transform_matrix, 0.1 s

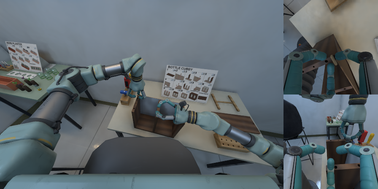R 369 -80 296, 32 94 -15, 79 -35 -50, 30, tips 0 -23 133, 20 11 133, -20 12 133. L 505 26 247, 0 0 -100, 97 -23 0, 24, tips 0 20 133, 17 -10 132, -17 -10 132. Base. Head 0 49. Camera 104 -2 728, 66 0 -75, 0 -100 0
right matrix: 0.516 0.794 0.321 0.369 -0.039 -0.352 0.935 -0.080 0.856 -0.495 -0.151 0.296; gripper: 0.030; thumb: 0.000 -0.023 0.133; index: 0.020 0.011 0.133; middle: -0.020 0.012 0.133
left matrix: 0.228 0.974 -0.002 0.505 0.974 -0.228 0.003 0.026 0.002 -0.002 -1.000 0.247; gripper: 0.024; thumb: 0.000 0.020 0.133; index: 0.017 -0.010 0.132; middle: -0.017 -0.010 0.132
base: 0.000 0.000 0.000
head: 0.001 0.851

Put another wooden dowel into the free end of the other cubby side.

right matrix: 0.516 0.794 0.321 0.369 -0.039 -0.353 0.935 -0.080 0.856 -0.495 -0.151 0.296; index: 0.019 0.011 0.133; middle: -0.019 0.012 0.133
left matrix: 0.228 0.974 -0.002 0.507 0.974 -0.228 0.003 0.025 0.002 -0.002 -1.000 0.246; gripper: 0.019; thumb: 0.000 0.015 0.133; index: 0.014 -0.008 0.132; middle: -0.013 -0.008 0.132
